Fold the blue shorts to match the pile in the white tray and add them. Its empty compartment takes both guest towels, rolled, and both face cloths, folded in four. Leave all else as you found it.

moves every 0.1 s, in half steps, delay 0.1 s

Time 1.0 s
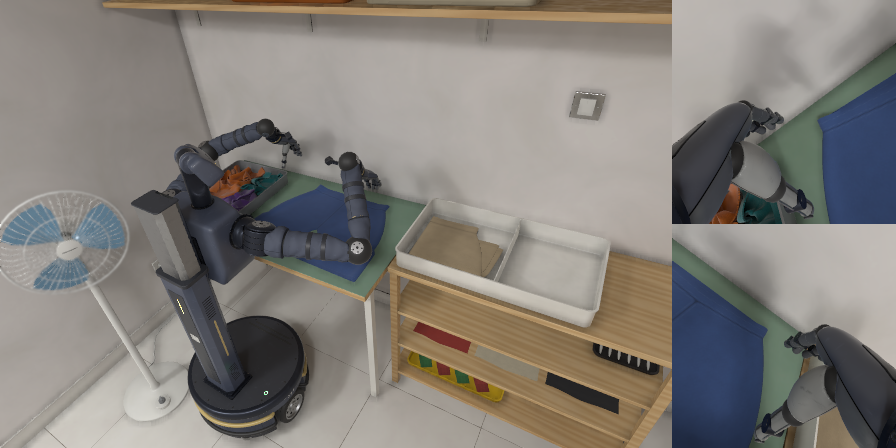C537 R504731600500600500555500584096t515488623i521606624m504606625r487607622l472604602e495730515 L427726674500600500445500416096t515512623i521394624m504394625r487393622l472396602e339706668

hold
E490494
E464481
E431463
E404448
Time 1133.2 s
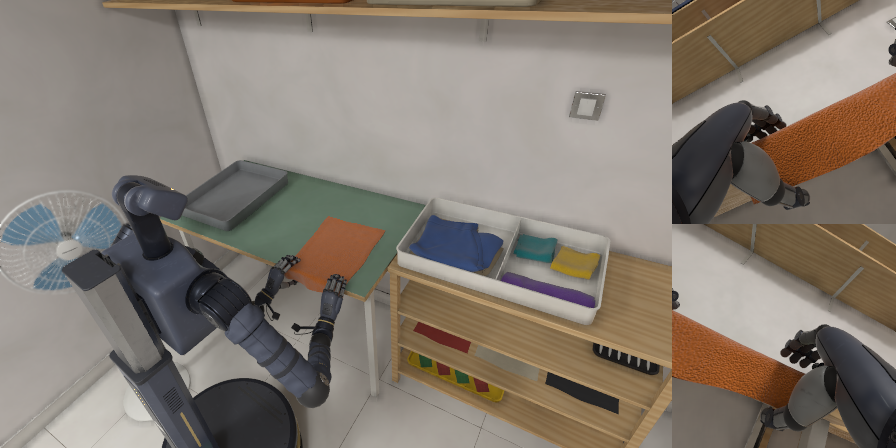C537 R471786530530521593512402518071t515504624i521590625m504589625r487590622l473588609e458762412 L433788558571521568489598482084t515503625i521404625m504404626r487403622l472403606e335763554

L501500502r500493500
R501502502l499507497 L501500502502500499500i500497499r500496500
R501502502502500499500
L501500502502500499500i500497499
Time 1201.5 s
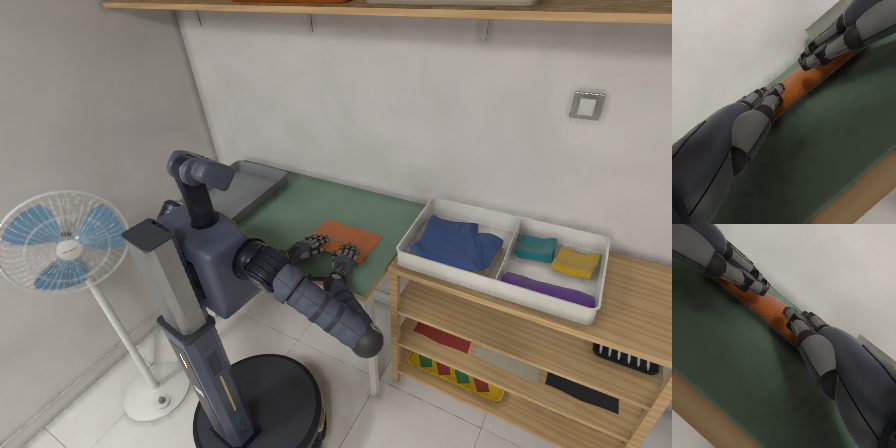C537 R479790554509586550521449583030t556604574i527643597m504654602r483644598l460622585e496744435 L449790572540586531436551442030t555396574i527356597m504347602r483355597l460377585e351755594

L500506500
R500504500
hold
hold
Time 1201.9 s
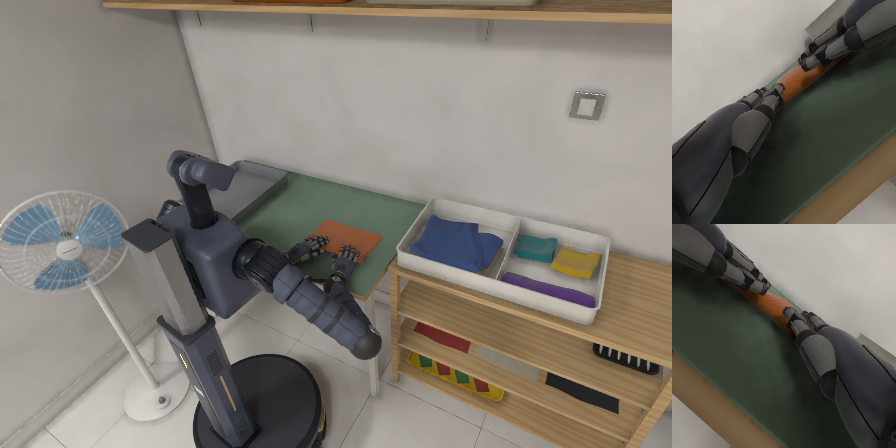C537 R479791554509586551521449583030t556604574i527644597m504654602r483644598l460622585e496745435 L449791572541586532437551442030t555396574i527356597m504346602r482355597l460377585e351755594

hold
R502500506 L502502506r500501501e503492508
R506500511l500501500 L506500511
R510500515 L508500517
R511500520 L512500521
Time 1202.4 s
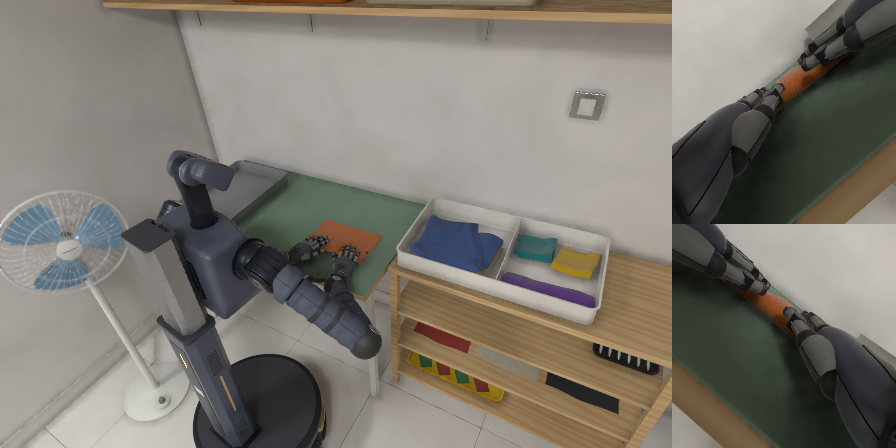C537 R479791556509586551521449583030t556604574i527644597m504654602r483644598l460623585e496746437 L450791574541586532436552442030t555396574i527356597m504346602r482355598l460377585e352754595

R512500521 L513500523
R512500521l500500499 L513500523i500501500
R513500523 L512502521
R515500522l500499500 L512502521
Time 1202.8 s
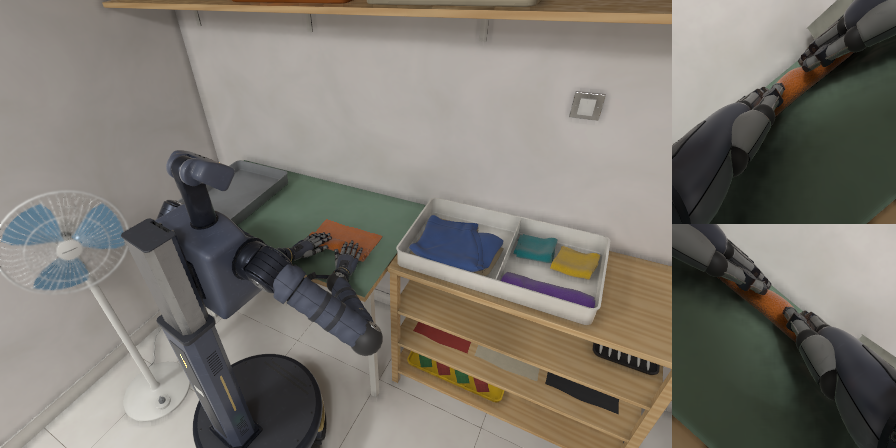C537 R482791560509586551521449583030t556604574i527644596m504654602r483645598l460623585e497747441 L453791578541586532437552442030t555396574i527356596m504346602r482355598l460377585e352752596

R513500520l500500501 L512500521
R512500521498498501500 L512500521i499501501
R512498521 L512500521e506486511
R512500521l500500499 L512500521498502501500i500501502
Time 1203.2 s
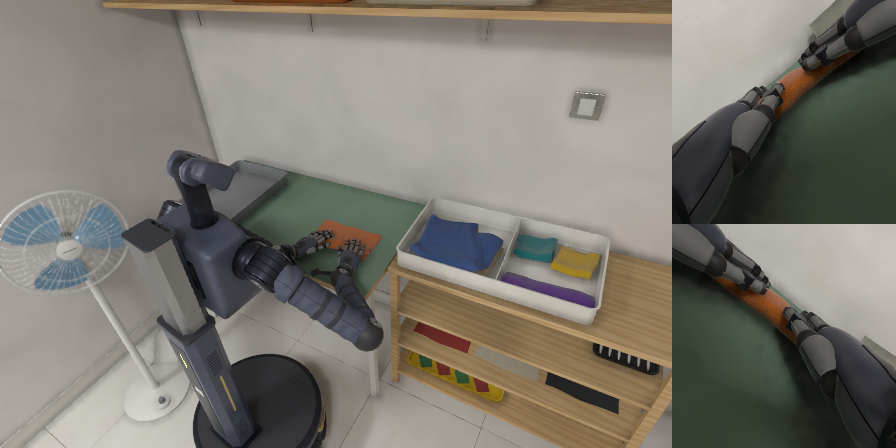C537 R484791564509586550521449583030t556604574i527644597m504654602r483645598l460624585e498747444 L455791582541586532436551442030t555396574i527357596m504346602r482355598l460377585e352752597

R512500521 L513500520i500500501
R513500520e509496521 L513500520
R513498520l499501498 L512498521
R512500521 L513500523
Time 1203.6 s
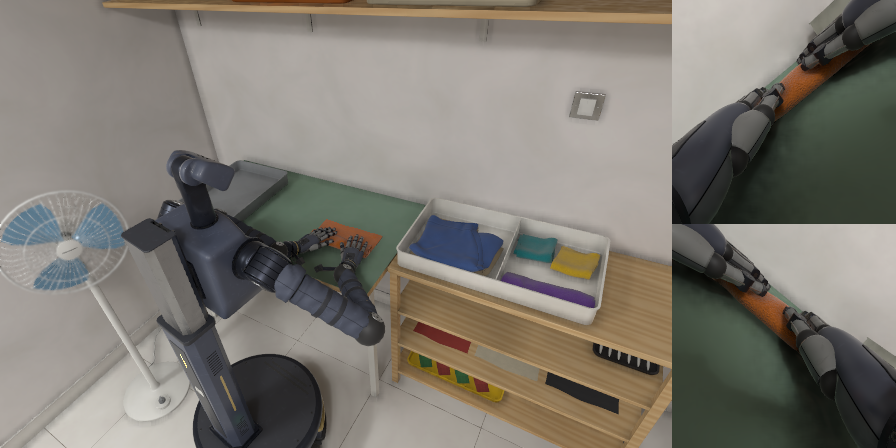C537 R487791569508586550521449584030t556604574i527643597m504654602r483645598l461622587e499746448 L458791587540586531436551443030t555396574i527357597m504346602r482355598l460377585e354749599

R512500521l499502496 L513500523
R512498521 L513498520
R513500520l500502497 L512498521
R512500521 L512500521
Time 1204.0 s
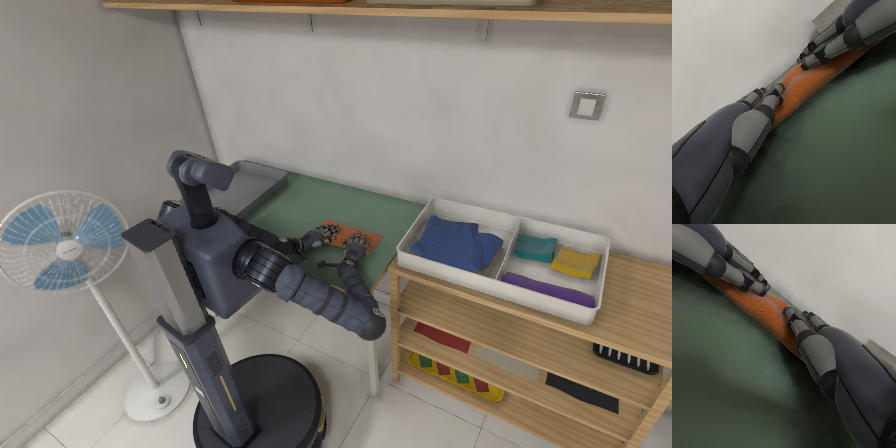C537 R490791573508586550521449584030t556604574i527643597m504654602r483645598l460622587e500746452 L461791591540586531436551443030t556396574i526357597m504346602r482356598l460377585e354748600

R512500521 L512502521
R512500521 L512502521t500500501e508490507
R512500521 L512500521
R512500521498500501500 L513500523
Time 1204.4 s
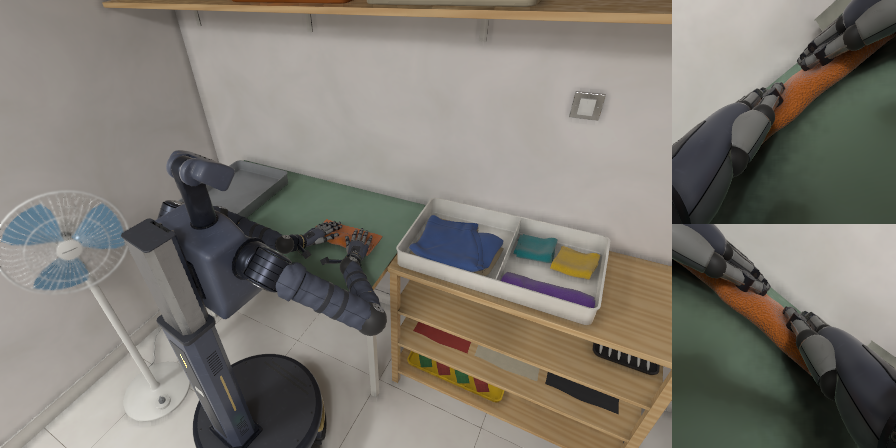C537 R493791578508586550521449584030t556604574i527643597m504654602r483645598l460621587e501746457 L464791596541586531436551443029t556396574i526357597m504346602r482356598l460377585e356746601

R513498523t500499501l500502498 L512502521
R515500522 L512502521498498501500
R513500520 L513502523
R512500521l499502498 L513502523
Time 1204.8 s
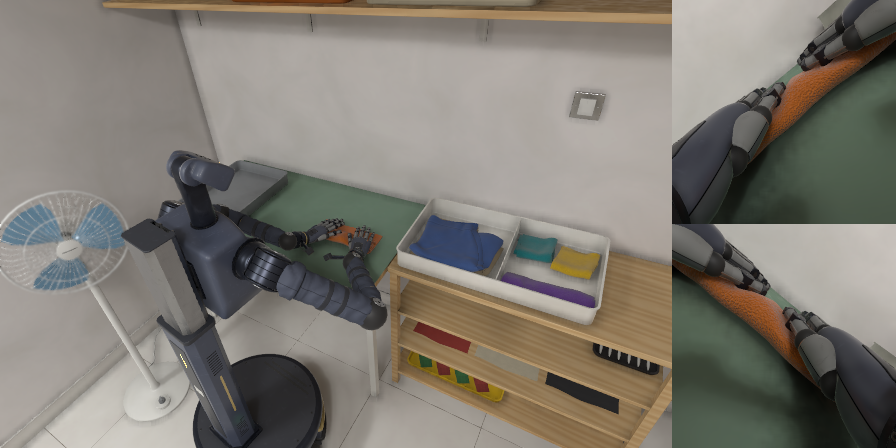C537 R495791583508586550521450584030t556603575i527643597m504654602r483645598l460623586e502745461 L466790601540586531436551442029t557396574i526357597m504346602r482356598l460377585e357745602

R513500523t499500500 L513500523
R515502522 L513500523
R512502521 L513502523t500501501e509488505
R512502521t500501500 L513502520
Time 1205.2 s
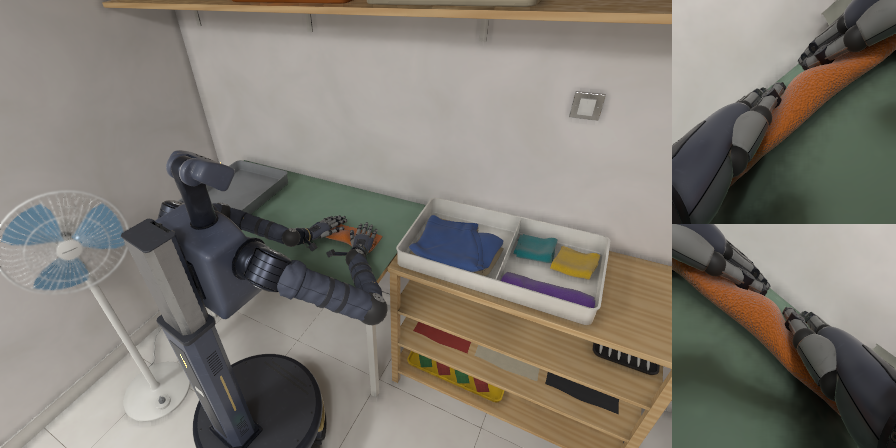C537 R498790587508586550521450584030t555603574i527643597m504654602r483645598l460623585e502745465 L469790605540586531436550442029t556396574i526357597m504346602r482356598l460377585e358744602

R511502517 L510500515t499500501
R507500512 L507500512
Lt498499501
L502502503
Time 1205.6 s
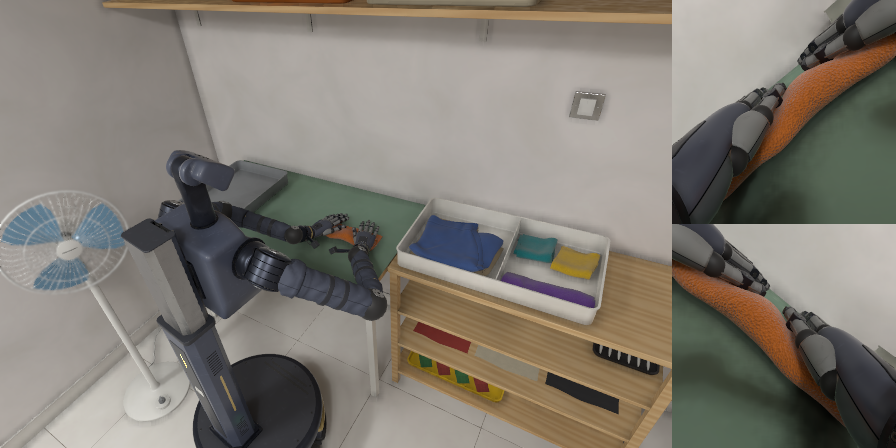C537 R500790590508586550521450584030t556604574i527643597m504654602r483645598l460623585e503744468 L471790608540586531436550442030t557397575i526357597m504346602r482356598l460377585e360743603

Lt500500501
Lt499500500
Lt500500499
R501502502 Lt498499500
R502492503 L501490504498500501500t499499500
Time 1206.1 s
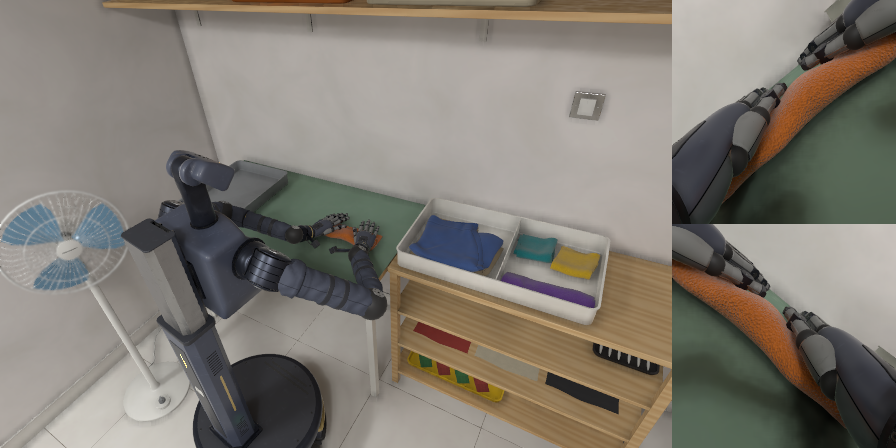C537 R500790590508586550521450584030t555604574i527643597m504654602r483645598l460623585e503744468 L471790609540586531436550442030t557397574i526357597m504346602r482356598l460377585e360743603

R504480505 L502478506
R501470504499502498500t500500501 L504468505t498499500
R498466501e515474503 L503464500t499500500
R497468492t501500500 L497466492t501500500
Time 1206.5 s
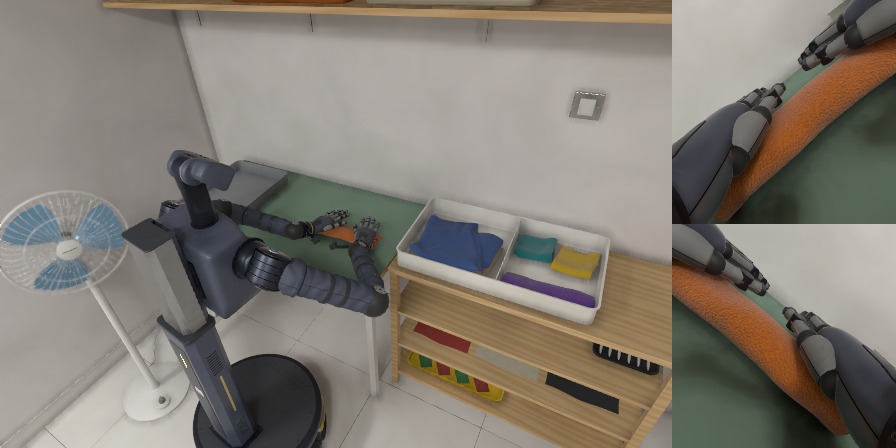C537 R500785591509587549522450584030t556604575i527643597m504654602r483645598l460623585e504742469 L471785610540587530436550442029t555396575i526357597m504346602r482356598l460377585e360741604

R492472483498500501500 L489474483498500501500t501500500
R482478471 L482478471
R477482462t501500500 L477482462500500503500e492494506
R474488457t499500500 L475488459e492498503
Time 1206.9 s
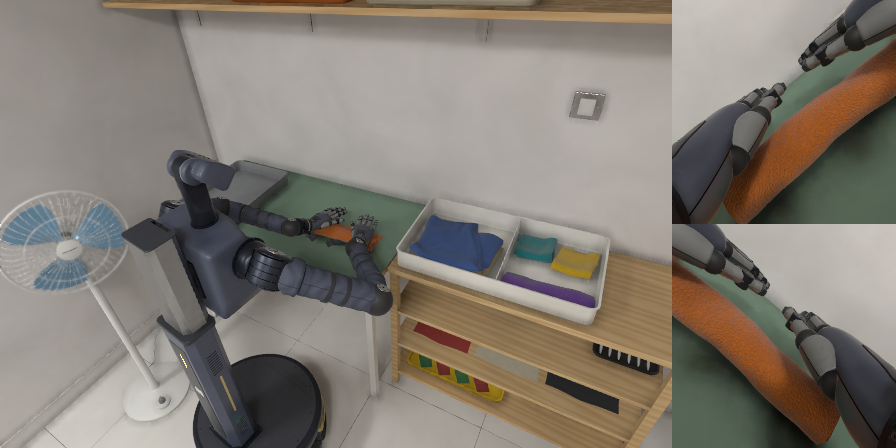C537 R498780587508587548522451584030t556604574i527643597m504654602r483645598l460623585e507737466 L468780605539587530435549441030t557396574i526357597m504346602r482356598l460377585e358739605

R477494457 L476492460t499499500e492504499
R479498461t497501500 L476498460e492508496
R477502465t498501500 L477502462
R477506465t498501500 L479506463500500500500
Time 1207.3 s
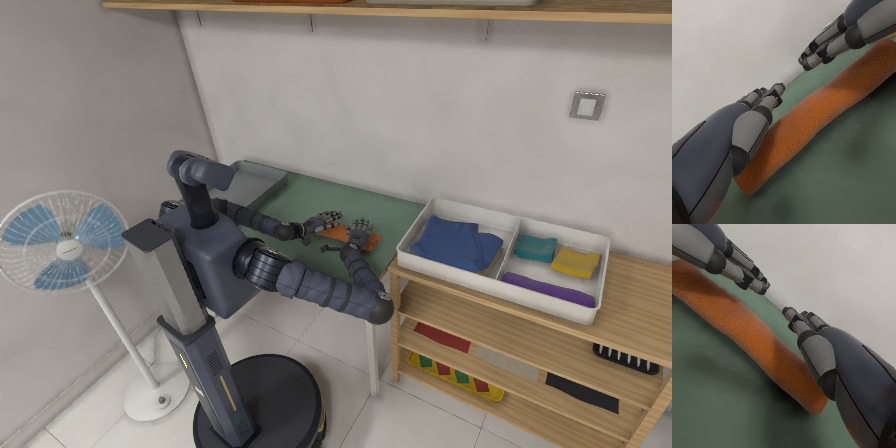C537 R492779577508587549522451584030t555604574i527643597m504654602r483645598l460623585e506738456 L462778595539587530435548441029t555396574i526357597m504346602r482356598l460377585e356740605

R480508465t501500500 L480508465
R485508471502500499500 L485510471502500499500
R487508480 L489508480
Rt501499500 L494504489
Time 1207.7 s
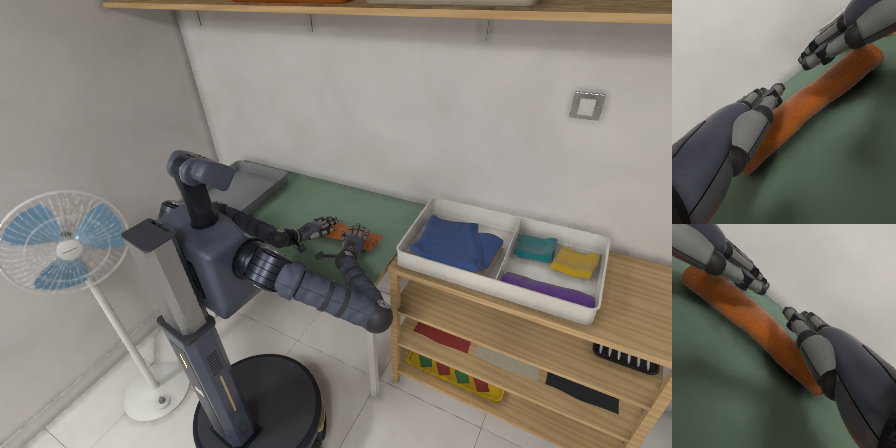C537 R489780571509587549522450584030t556604574i527643597m504654602r483645598l460623585e505739451 L459780589539587530435550442029t555396574i526357597m504346602r482356598l460377585e355743603

R498502497
R500500500t499500500
Rt499500500
L500500500
R500506500 L500506500
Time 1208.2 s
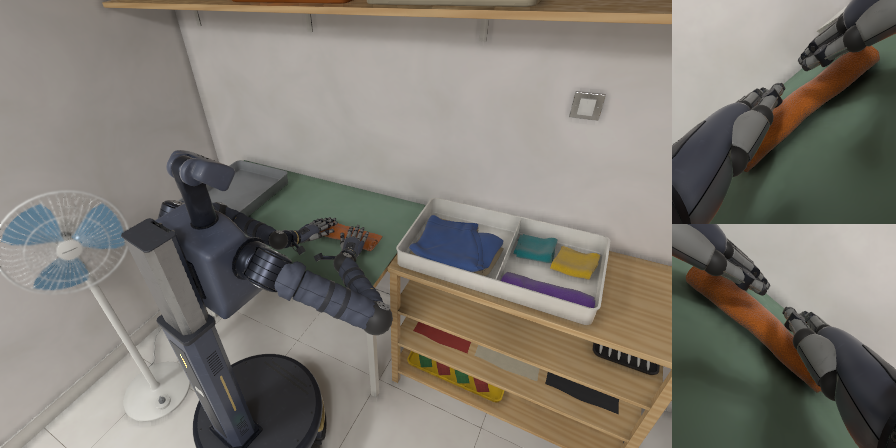C537 R488780570509587549522450584030t555604574i527643597m504654602r483645598l460623585e505739450 L459780589539587530435549442029t555396574i526357597m504346602r482356598l460377585e355744603

R500512503t501500500 L500512500
R500518503 L501518502500500497500
R501520502503498500500 L501522502e499504498
R500522500 L500524500
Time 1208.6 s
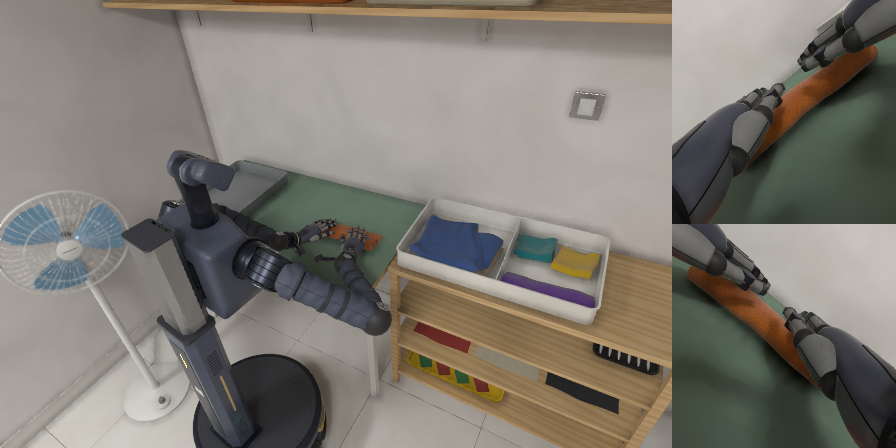C537 R488783571509587549522450584030t556604574i527643597m504654602r483645598l460623585e504740451 L459783589540587530436550442029t555396574i526357597m504346602r482356598l460377585e355745602

R500524500 L500522500502500499500
R498524501 L500524500
R498524501 L500524500
R500518500502500499500e496506501 L500518500
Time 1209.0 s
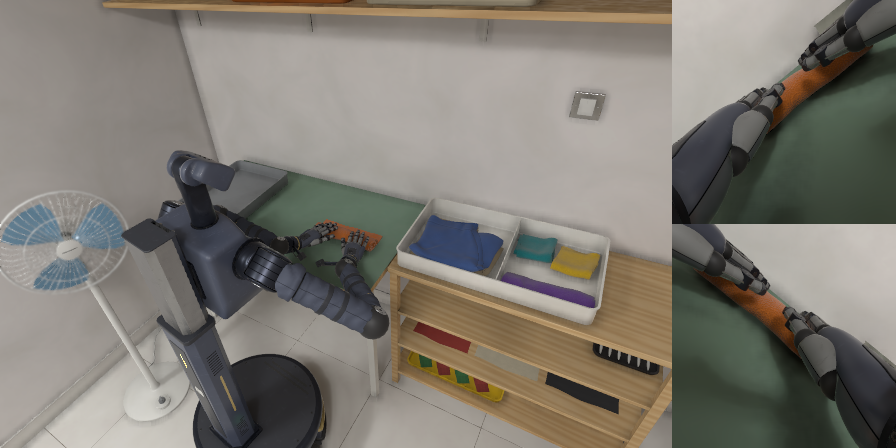C537 R488788571508586550521449584030t556604574i527643597m504654602r483645598l460623585e502744450 L459788589540586531436551442029t555396574i526357597m504346602r482356598l460377585e354746601

R500512500l500501498e497504500 L500514500
R500506500
R500504500 L500506500500500500500
Rl500501498
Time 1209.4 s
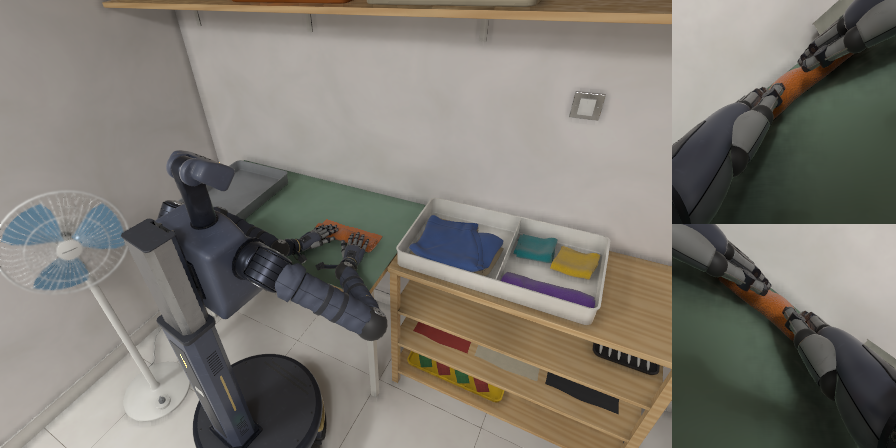C537 R488790571509586551521448583030t556604574i527644597m504654602r483645597l460623585e501745450 L459790589541586532436552443030t555396574i526356596m504346601r482355597l460376584e354748600

Rl500501498 Li501501500m500501501l500502502
R501502502
R504502505l500501497 L501504504i501501501
R506500511l500501497 L505504509
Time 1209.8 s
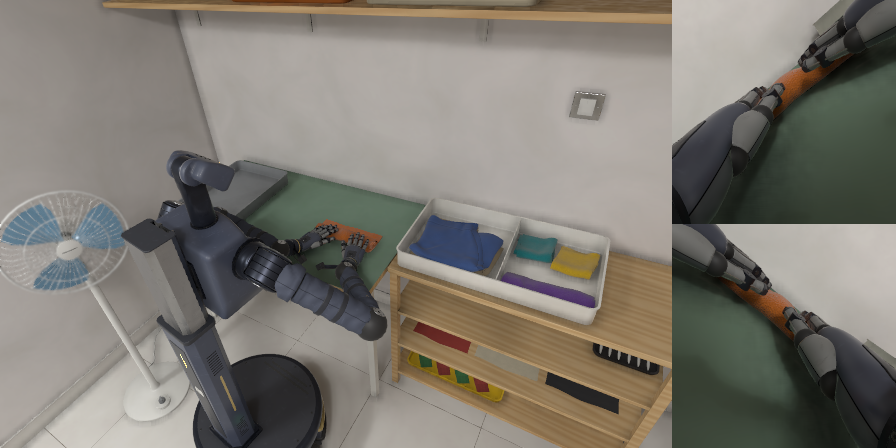C537 R488791571509586551521448583030t556604574i527644597m504654602r483645597l460623586e501745450 L459790589541585532437552443030t555396574i527356596m504346602r482355597l460377584e354748600

R508500517l499502495 L508504517i500501502m500501501
R512500521l499503494 L511502520l500502502
R513500523l499503493 L511502524
R515500522l499504492 L511502524498500501500i499501501
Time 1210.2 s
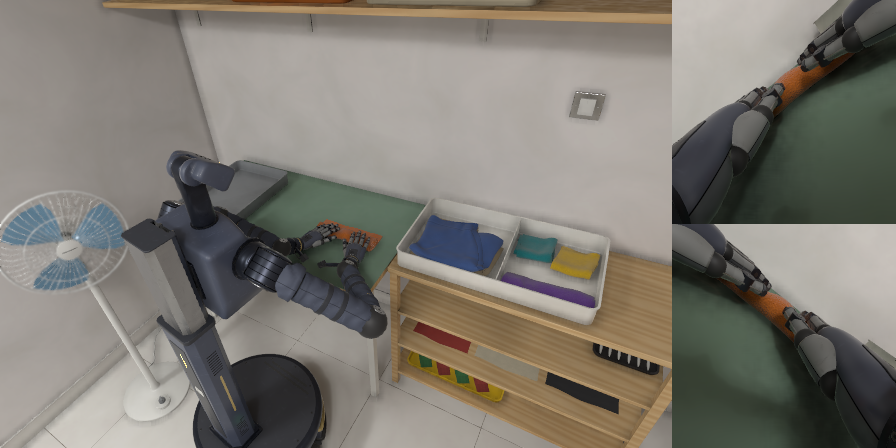C537 R490791574509586551521449583030t556604574i527644597m504654602r483645597l460623585e501745453 L461791592541585532436552443029t555396574i527356597m504347602r482355597l460377585e355747600

R512500521l499502495 L513502523m500499499e506486508
R515500522498502501500l500499502 L513500523497500500500l500500501
R513500523l500497505 L512500521
R512500521 L512502521498500501500
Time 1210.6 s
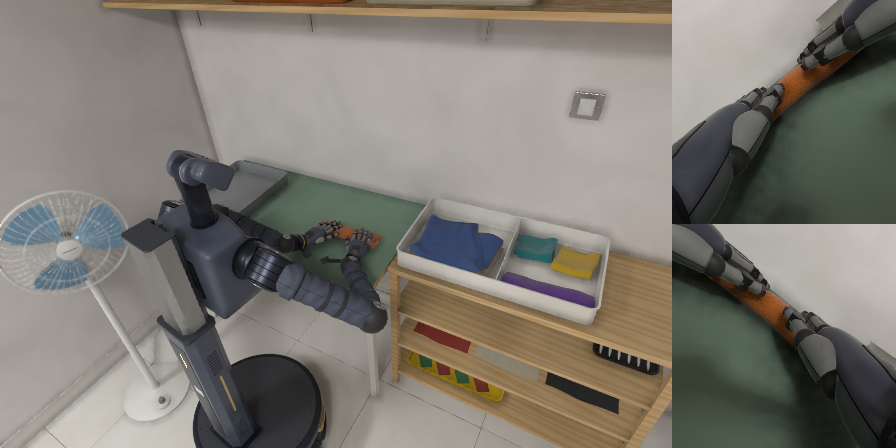C537 R493791579508586550522449583030t556604574i527644597m504654602r483645597l459626580e502745458 L464791597541586531436551442029t555396574i527357597m504346602r482355598l460378586e356745602

R512500521l501498504 L512500521
R513500520 L513500523498500501500
R512498521 L513500523l500500499
R512500521l500499501 L513500523i500499500
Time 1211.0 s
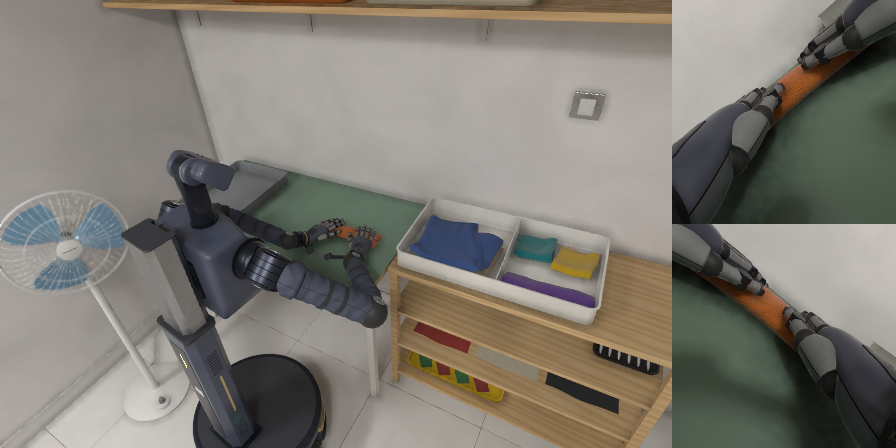C537 R496790583508586550522449583030t556604574i527643597m504654602r483645597l460624584e502745461 L466791601540586531436551442029t556396574i527357597m504346601r482356598l460378586e357744602

R513500520 L512500521
R512498521 L512500521l500499499
R512500521t499500500 L513500520i500500499e511490507
R513500523 L512500521i500501500
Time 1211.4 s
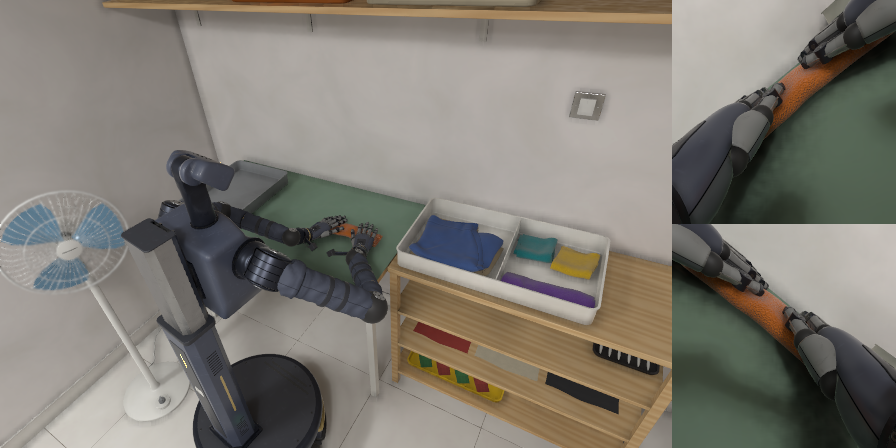C537 R498790588508586550522449583030t556604574i527643597m504654602r483645597l460623585e503744466 L469791606540586530436550442030t556396574i527356597m504346601r482356598l460378585e358743602

R515500522 L512502521498500501500
R512500521 L513502523t499500501
R512500521 L513500523
R513500520t500500501 L512500521
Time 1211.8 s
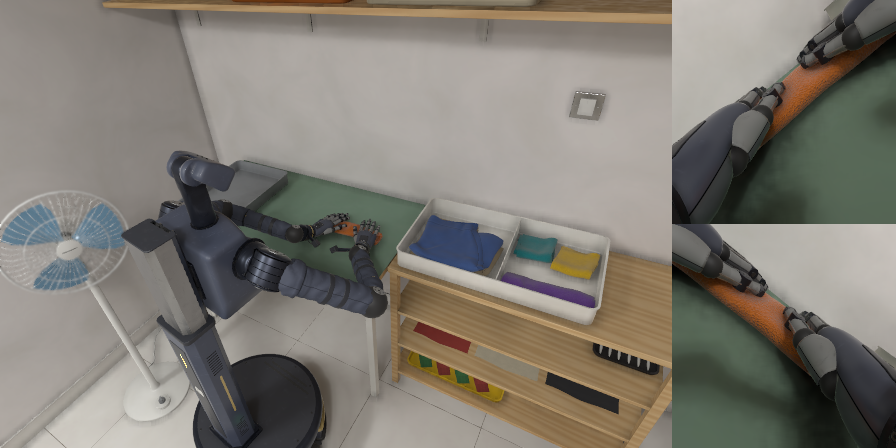C537 R501790592508586550522449583030t555604574i527643597m504654602r483645597l460623585e503744470 L472791610540587530435550442029t556396574i527357597m504346601r482356598l460377585e361741603

R513498523498500501500 L512500521
R512500521e505484526 L513500523t500500501
R512500521 L513500523
R513500520t499501500 L513502520t499500500
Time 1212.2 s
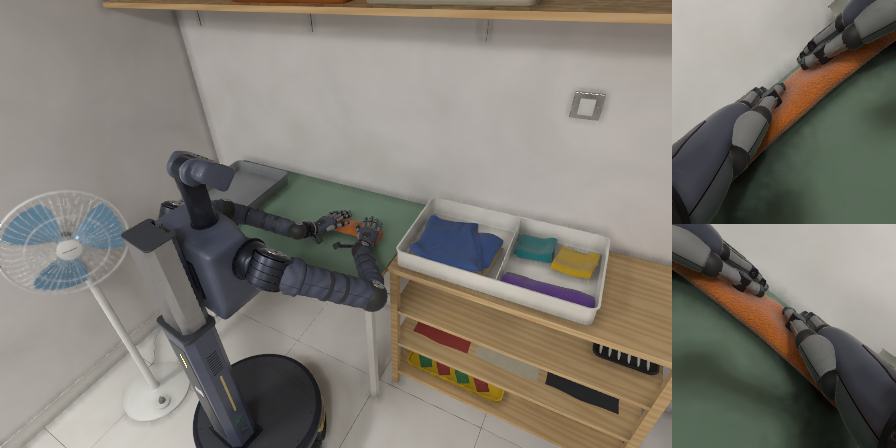C537 R504790597508586550522450584030t556604575i527643597m504654602r483645597l460623585e504742475 L474790615540587530436550442030t556396575i527357597m504346601r482356598l460377585e362741604

R513500523 L513502520t498499500
R513500520t499500500 L512500521498500501500
R511500517t498501500 L509500518
R507500512t494502500 L507502515t499500500e510492503
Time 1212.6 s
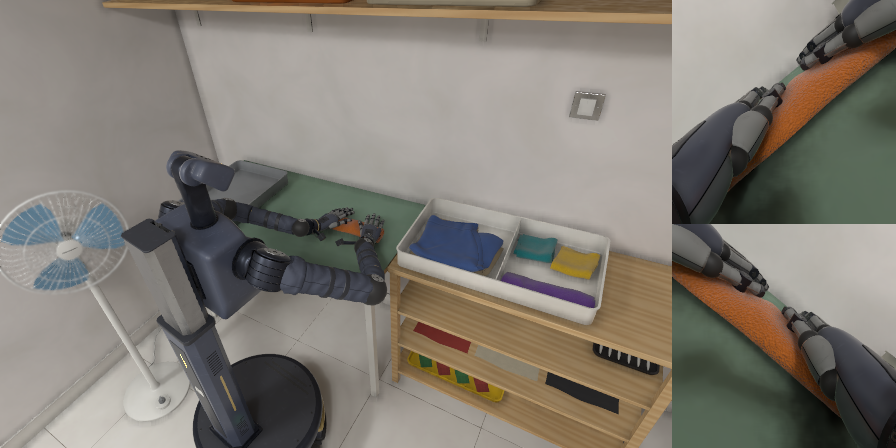C537 R507790602508586550522450584031t557603574i527643597m504654602r483645597l460623585e504740481 L477790620540587530435549442029t556396574i527357597m504346601r482356598l460377585e365739604

Rt493503500 Lt500501500
Rt498501500 Lt499500500
Rt503499500
Rt501499500
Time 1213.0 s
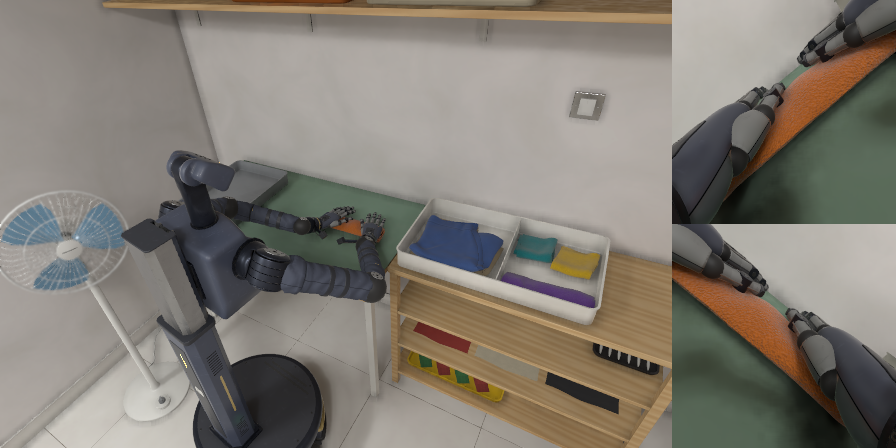C537 R507790603508586550522450584029t553605574i527643597m504654602r483645597l460623585e503740481 L478790621540587529435549442030t556396574i527357597m504346601r482356598l460377585e365739604

Rt499500500 Lt499500501
Rt502499500
hold
R500502503t504499500
hold
Rt502499500
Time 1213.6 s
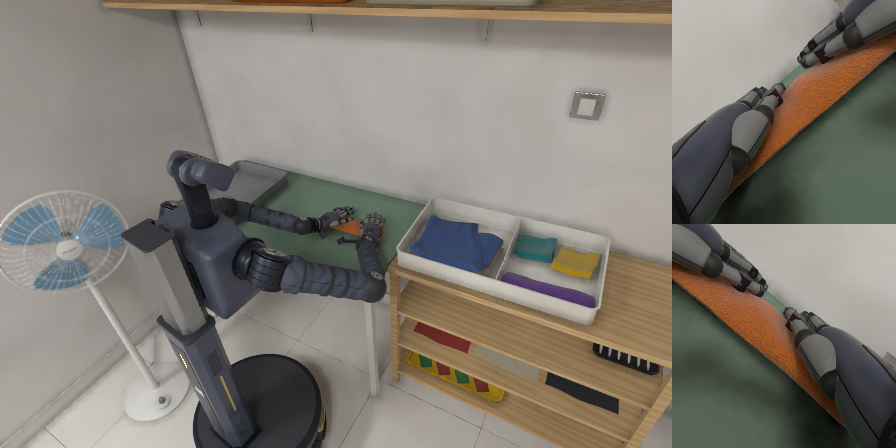C537 R507790603508586550522450584030t555604574i527643597m504654602r483645597l460623585e503740481 L478790621540587530435549442030t556396574i527357597m504346601r482356598l460377585e365739604

hold
hold
hold
Rt500500501
R500496500 L501496502
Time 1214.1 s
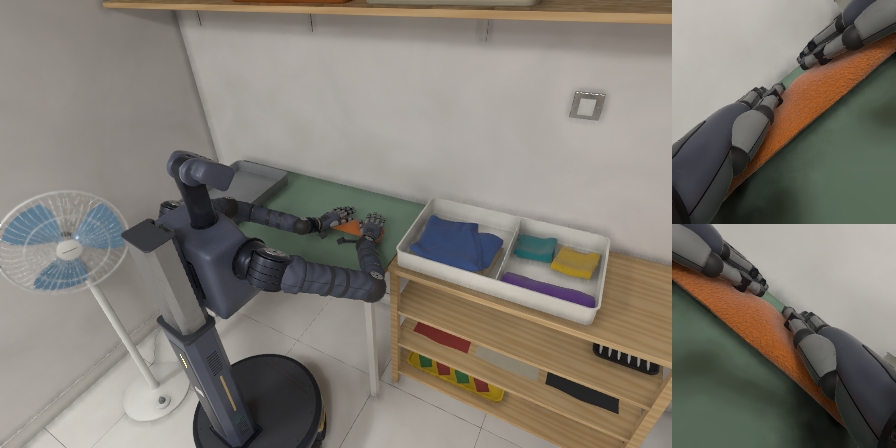C537 R507790603508586550522450584031t557603574i527643597m504654602r483645597l460623585e503740482 L478790621540587529435549442030t556396574i527357597m504346601r482356598l460377585e365739604

R498486501499502498500t499500500 L501486504500498500500
R500474503t499501500 L502474506
R498464504497502500500 L501464504500498500500t499499500
R497458502496502501500 L500456503500498503500
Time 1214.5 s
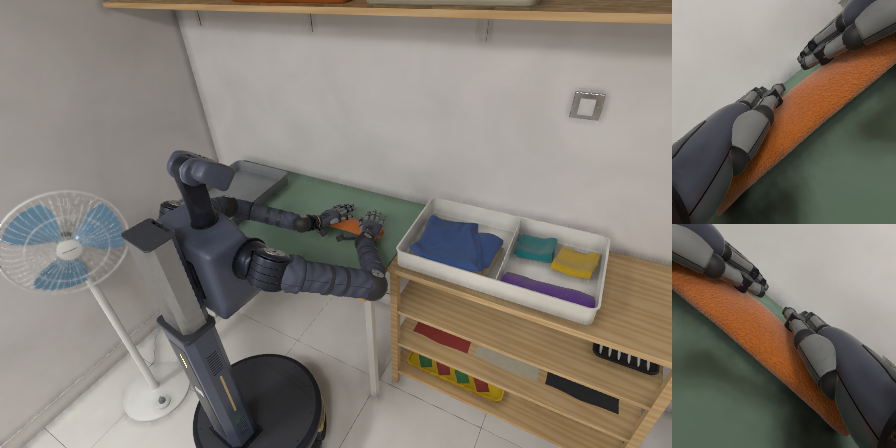C537 R507786603509587549522450584030t556604575i527643597m504654602r483645597l460623585e504738482 L478786622539587530436549441030t555396575i527357597m504346601r482356598l460377585e365737605

R497454500493500501500 L498452501497498505500t500500499e502466516
R498452497491500502500 L498450497493500508500e502460519
R499452496490500503500 L496452495493500508500t501500500e501462517
R499454493488500504500 L496456495491500507500e501464514
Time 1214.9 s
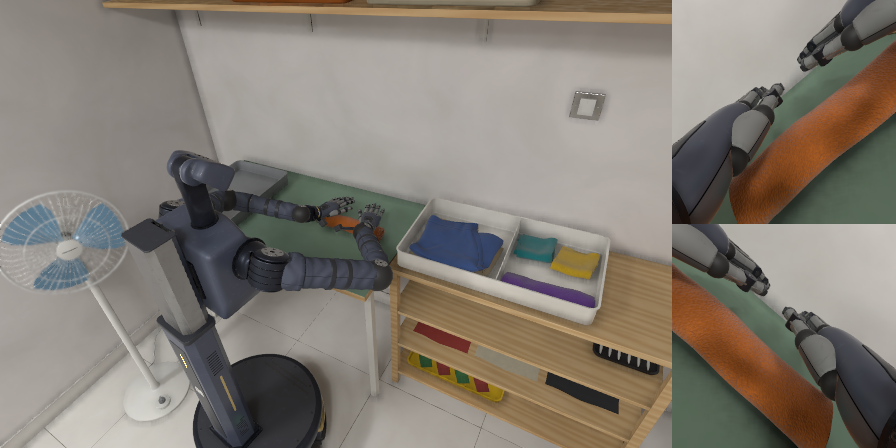C537 R507776603508589544524455586030t556604574i527643597m504654602r483645597l460623585e508729483 L477776622535589528434545439029t555396574i527357597m504346601r482356598l460377585e365731608

R499456493488500504500 L496458495491500507500
R499460493488502507500 L495460497488498507500
R501464494487506513500 L495464497482494506500
R502466496485508517500e507448512 L496466501478492505500
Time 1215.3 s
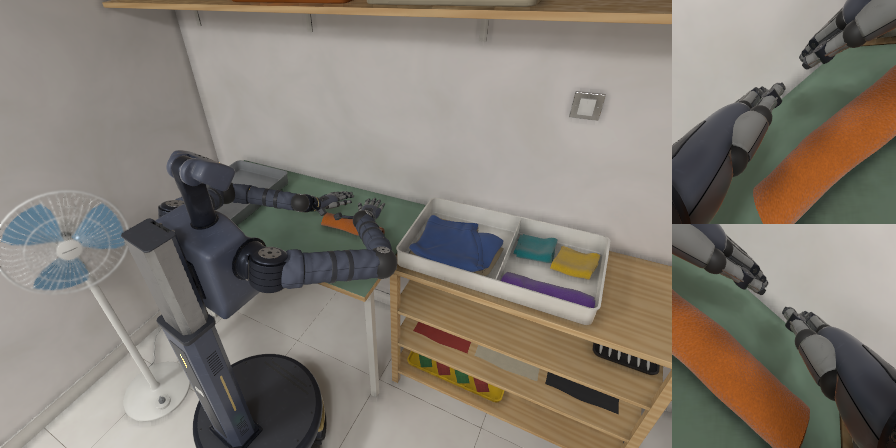C537 R507767601504593536527464589030t556604574i527643597m504654602r483645597l460623585e512717484 L476768621530593520433536435029t556396574i527357597m504346601r482356598l460377585e366724610

R503470498485510517500e504454515 L496468501477492503500
R505470496486510518500e503458510 L494470502478492505500
R505474496486510518500e502466509 L494474502478492505500
R506478495487508516500e501474507 L495478504480492503500
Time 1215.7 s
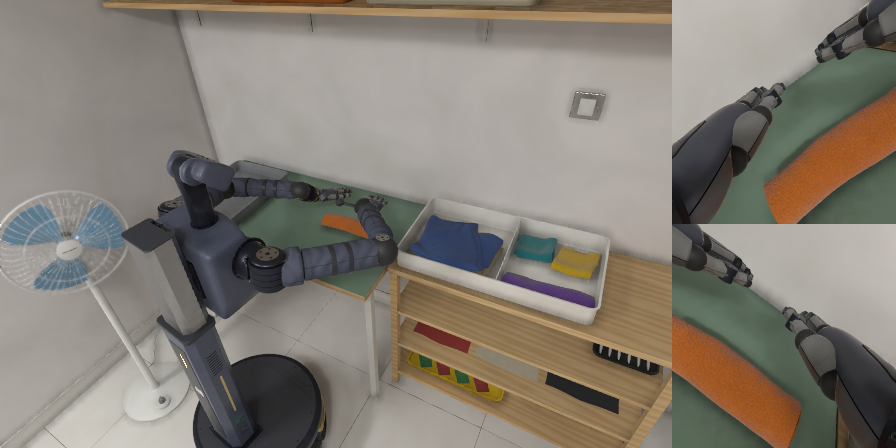C537 R507761600494596526537478590030t556604574i527643597m504654602r483645598l460623585e513708486 L475761620526596506437522426029t556396574i527357597m504346601r482356598l460377585e366719612

R503486498490506513500e499484506 L497484502486494501500
R502490499e500490503 L498490501491498502500
R500494500497500502500e498500501
R500498500498500501500e498504501 L500498500500500500500
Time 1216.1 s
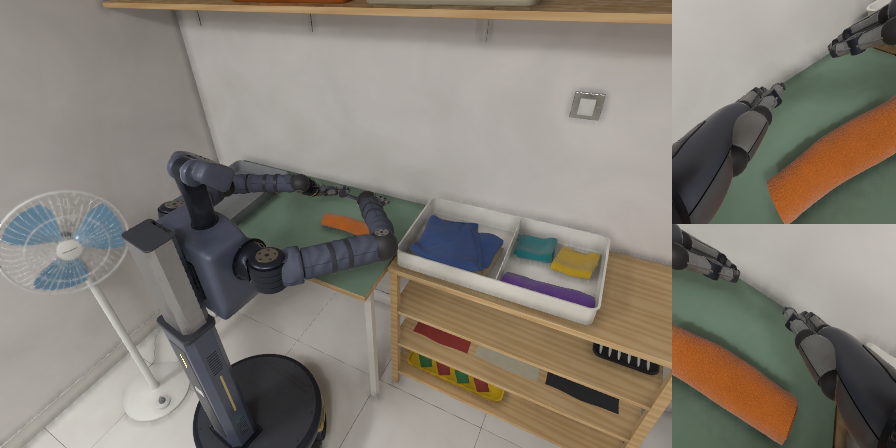C537 R507758599487597521542486590030t556604574i527643597m504654602r483645598l460623585e513704488 L474758620525597497439514422029t556396574i527357597m504346601r482356598l460377585e366717612

hold
hold
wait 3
L500500503
hold
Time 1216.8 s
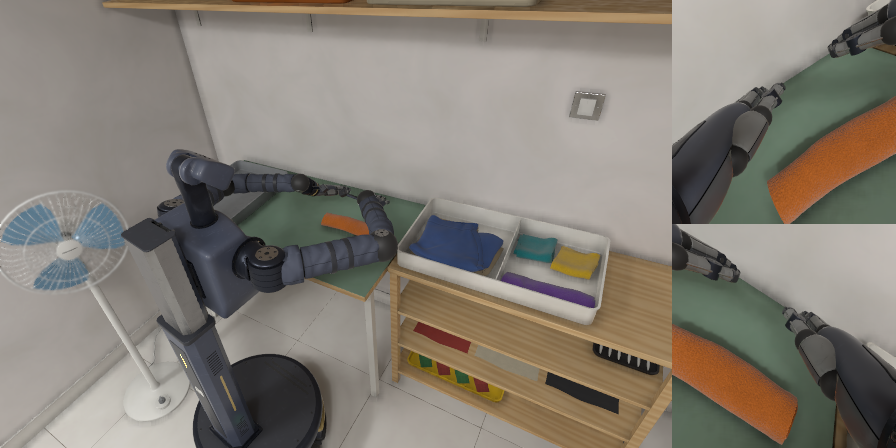C537 R507758599487597521542487590030t556604574i527643597m504654602r483645598l460623585e513704488 L474758620525597498439514422029t556396574i527357597m504346601r482356598l460377585e366716612

hold
hold
Lt503502501i500501502m500501501
Lt518518511i498509510m500507507r500502502
Lt521547529i497518517m500519515r502511510l502503504
